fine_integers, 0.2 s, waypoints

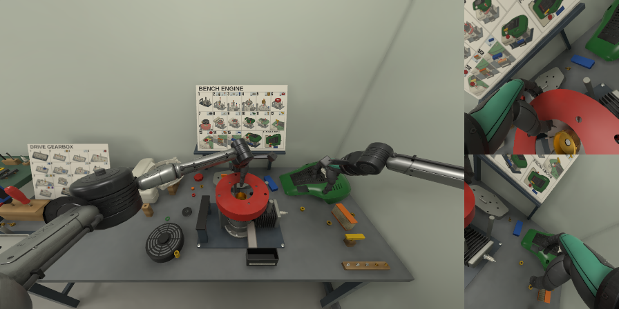R 498 -331 272, -1 0 -100, 100 0 -1, 59, tips 15 10 125, 24 84 126, 6 84 126, -10 40 66, -21 39 59. L 567 -38 225, -9 4 -100, -100 1 9, 50, tips 16 -15 124, 24 -80 125, 7 -80 125, -10 -42 56, -22 -42 51. Base. Head 0 35. Camera 96 -1 700, 80 0 -59, 0 -100 0
49752,-33136,27242,-22147,-22202,44,5881,1489,993,12454,2385,8362,12569,617,8387,12568,-993,4032,6607,-2123,3944,5906,56667,-3768,22478,21880,-22045,-1408,5043,1574,-1465,12408,2352,-8010,12516,657,-8005,12486,-1000,-4194,5630,-2173,-4163,5066,0,0,0,11,6195

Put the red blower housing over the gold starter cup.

49723,-33114,27259,-22149,-22205,43,5923,1462,986,12456,2402,8422,12563,614,8406,12571,-995,4042,6598,-2139,3950,5891,56578,-3744,21144,21785,-22062,-1472,3543,1479,-3168,12108,2351,-6910,12416,641,-7009,12290,-1011,-4214,5613,-2136,-4165,5057,-2,-8,-3,25,6188
